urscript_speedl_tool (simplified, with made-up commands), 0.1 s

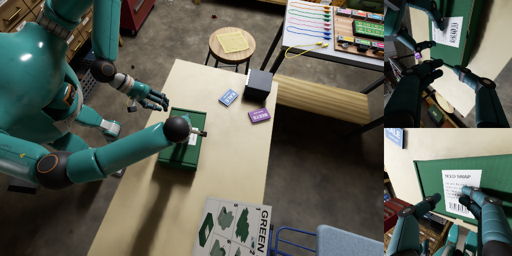R -21 659 299, 8 91 42, -16 42 -89, 36, tips 0 -22 145, 12 34 150, -12 29 148. L -113 602 364, 62 78 -6, -78 62 11, 18, tips 0 18 145, 12 -17 146, -12 -17 147. Base. Camera 769, 0 91 42, 100 0 0

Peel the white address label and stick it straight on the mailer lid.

right: speedl(in_tool([-0.011, 0.024, 0.050, 0.00, 0.00, 0.00]), a=5)
right: rq_move(199)
right: set_thumb([0.000, 0.000, 0.000])
right: set_index([0.000, -0.042, -0.013])
right: set_middle([0.000, 0.000, 0.000])
left: speedl(in_tool([-0.073, -0.020, -0.029, 0.00, 0.00, 0.00]), a=5)
left: rq_move(218)
left: set_thumb([0.000, 0.000, 0.000])
left: set_index([0.000, 0.000, 0.000])
left: set_middle([0.000, 0.000, 0.000])
set_base([0.000, 0.000, 0.00])
